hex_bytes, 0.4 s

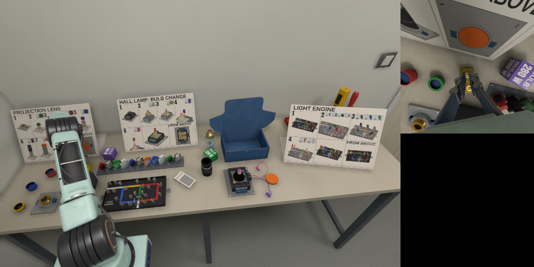R -681 859 752, -2 100 -1, 82 2 57, 12. Base. Camera 896, -4 68 73, 100 5 0

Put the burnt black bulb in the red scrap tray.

7817DA67581183A7CCEA1800800800
